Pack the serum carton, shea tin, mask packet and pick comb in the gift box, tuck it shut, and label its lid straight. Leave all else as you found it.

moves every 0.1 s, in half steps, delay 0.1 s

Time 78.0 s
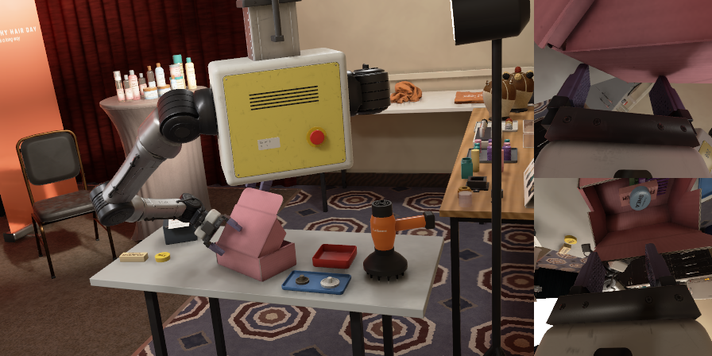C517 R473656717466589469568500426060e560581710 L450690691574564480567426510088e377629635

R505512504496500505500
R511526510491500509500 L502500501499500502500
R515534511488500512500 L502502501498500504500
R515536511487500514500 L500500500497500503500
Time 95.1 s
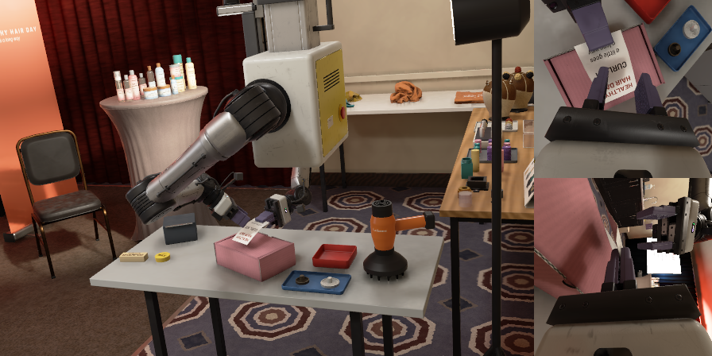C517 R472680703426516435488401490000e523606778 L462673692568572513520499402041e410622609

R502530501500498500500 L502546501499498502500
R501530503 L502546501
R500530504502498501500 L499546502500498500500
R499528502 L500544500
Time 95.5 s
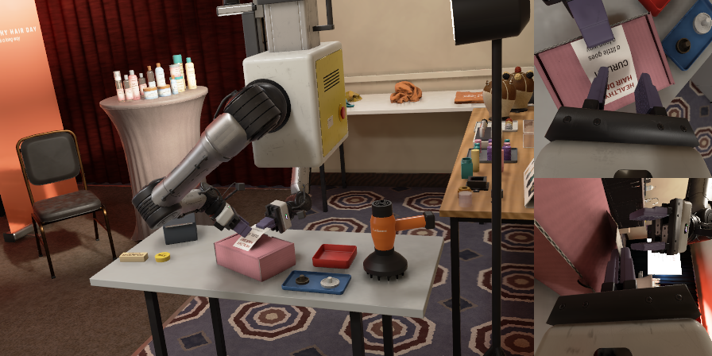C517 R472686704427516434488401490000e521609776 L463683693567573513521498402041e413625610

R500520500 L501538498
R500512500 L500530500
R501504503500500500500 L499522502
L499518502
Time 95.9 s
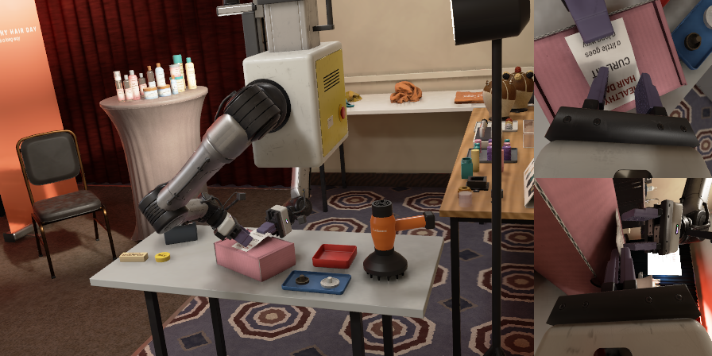C517 R472690704427516434488401489000e520612774 L463690693568572513521498402041e417629611

R500500500 L500512500
hold
hold
R500500500500500500512
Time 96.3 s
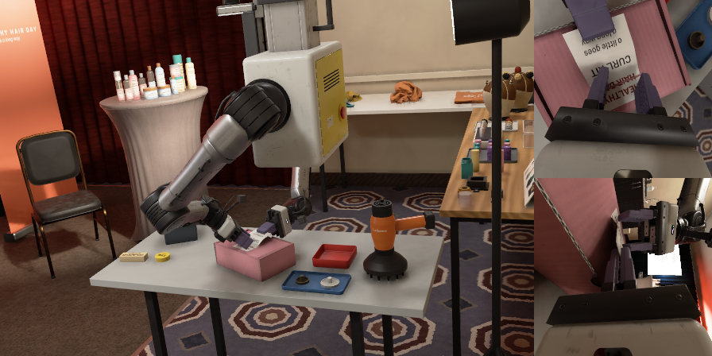C517 R473690704427516433488401489000e520612774 L463692693568572513521498402040e418630611

hold
hold
hold
hold
hold
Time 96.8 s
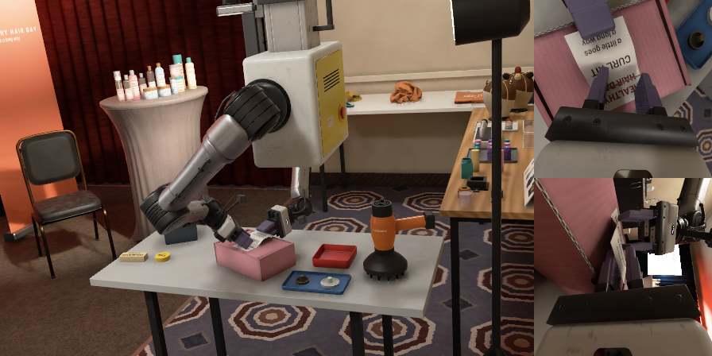C517 R473690704427516433488401489012e520613774 L463692693568572513521498402040e418630611

R505500504
R512500512
R518500517
R522500519e522492504
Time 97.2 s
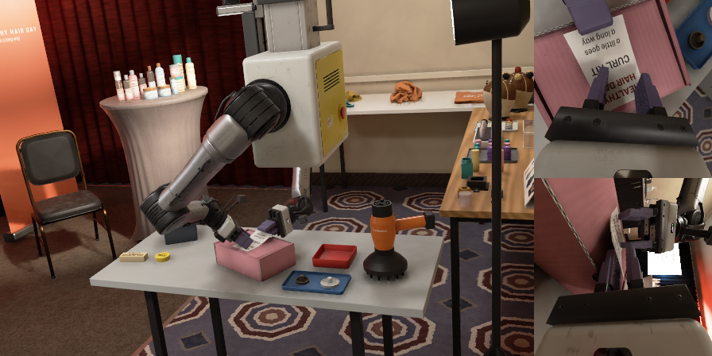C517 R474690706427516434488401489012e520612775 L463692693568572514521499402040e418630611

R522500519e525492503
R524500520
R526494525 L502500501
R533486529 L505490503
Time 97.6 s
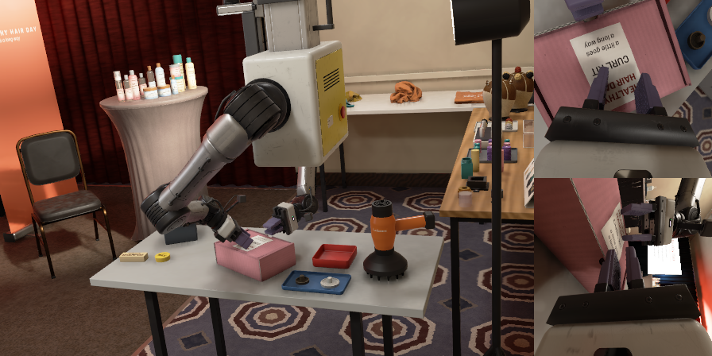C517 R479690710427516433488401489012e525610775 L463692693568572513521498402041e418630611

R534482531 L516486514
R529484527 L532492530
R525486523 L533506533
R522488519 L524516520
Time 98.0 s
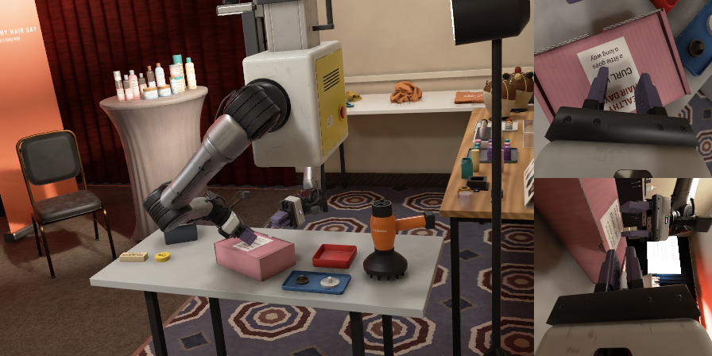C517 R485687716427516433488401489012e530605778 L467690697568573513521498402041e419629614

R516492514500500500528 L508516506
R506496507 L500508500
L498506499
R500500500
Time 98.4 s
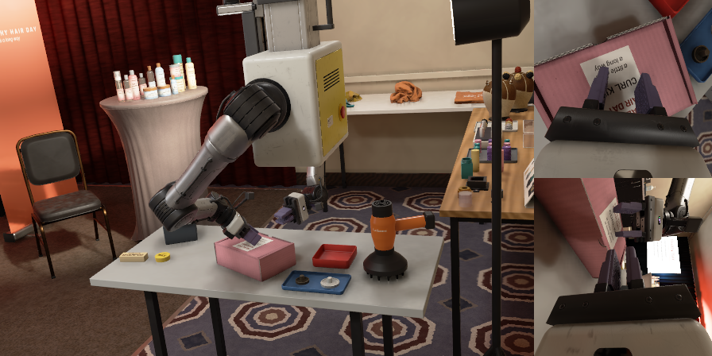C517 R488685718427516433488401489012e532602778 L469692699568572513521498402040e422631617

hold
hold
hold
hold
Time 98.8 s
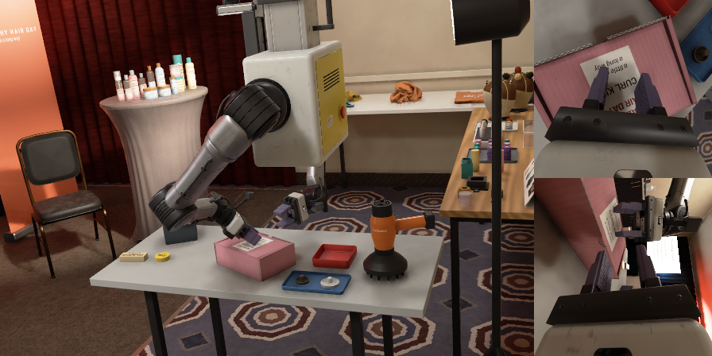C517 R488685718427516434488401489040e532602778 L469692699568572513521498402040e422631617

L500500500
L501490503
L514486513
L532492530
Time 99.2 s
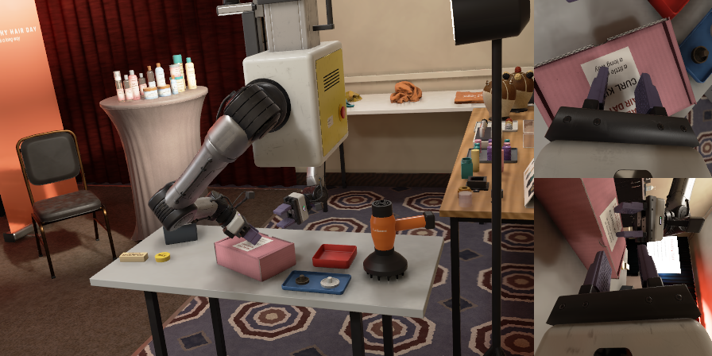C517 R488685718427516434488401489040e532602779 L470691699567573513521498402041e422630617

L538506533
L524516520
L506516505
hold
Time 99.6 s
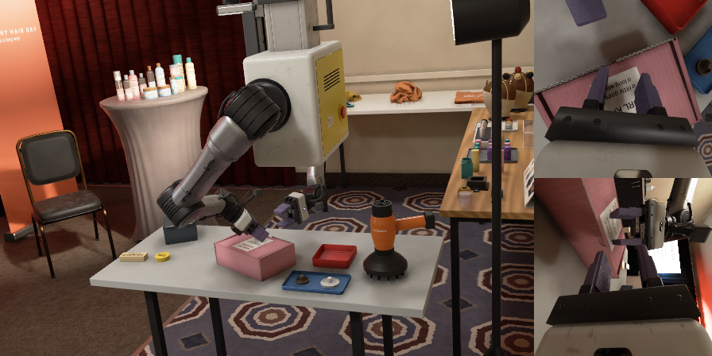C517 R488685719427516434488401489040e532602779 L475692704568572513521498402041e426631623

hold
hold
R503494503500500500540 L498484499
R506488505500500500540 L498462499500500500540
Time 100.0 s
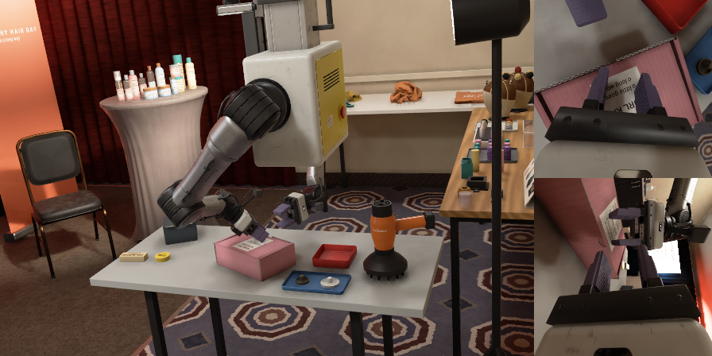C517 R488685718427516433488401489040e532602778 L475692704568572513521498402041e427631623

R507482508500500500540 L492444498500500500540
R509482509500500500540 L484440497500500500540
R509482509500500500540 L476436495500500500540
R509482509499500502540 L472432494500500500540
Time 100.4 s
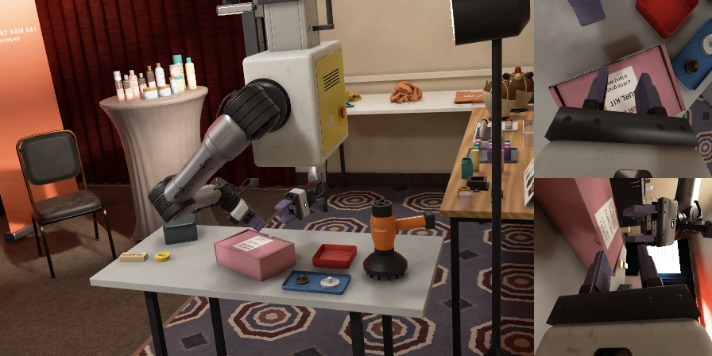C517 R490682720427516434488401489040e535599779 L473681704567573514521498402041e421627621

R509480509499500502540 L469430495500500500540
R508482506500500500540e521482503 L471434495500500500540
R506490505500500500532e517488501 L482460496500500500540
R504496502 L495486497500500500540
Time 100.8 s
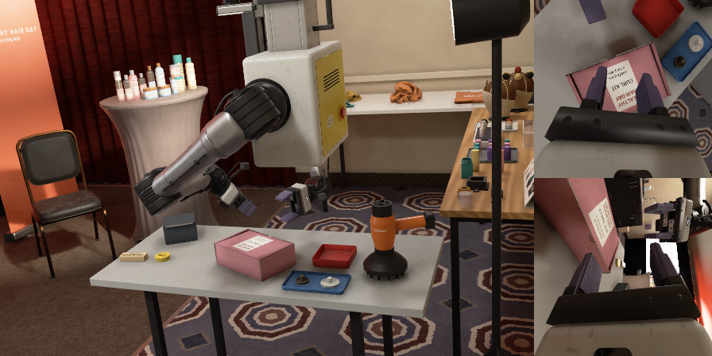C517 R492678722427516434489401489075e538595780 L467667703567573514522499402049e414620619

L501500498501500498540
L500500500501500498532
hold
hold
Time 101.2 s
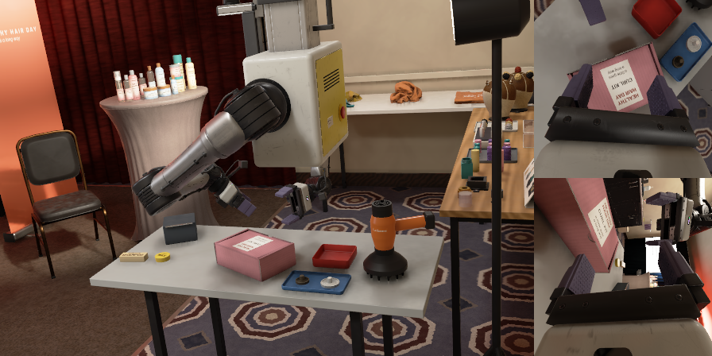C517 R492677722427515434489401489094e539595780 L467666702568572514522499402085e413619618

hold
hold
hold
hold
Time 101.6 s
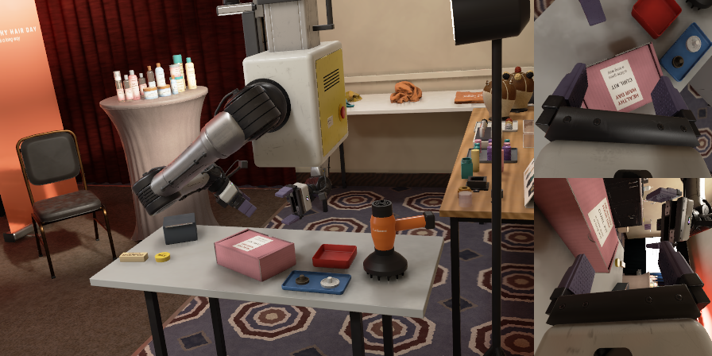C517 R492677722427515434489401489094e539595780 L467666702568572514522499402094e413619618

hold
hold
hold
hold
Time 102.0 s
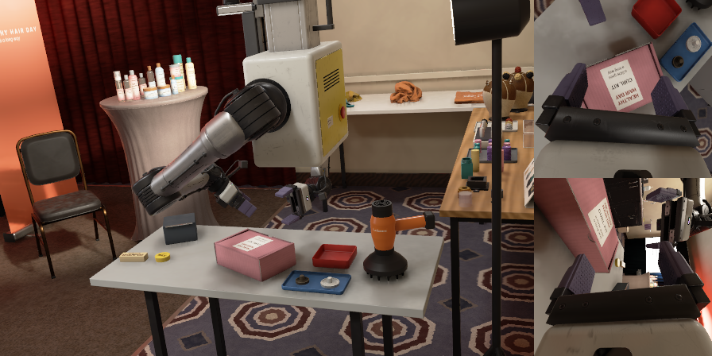C517 R492678722427515434489401489094e539595780 L467666702568572514522499402094e413619618

done
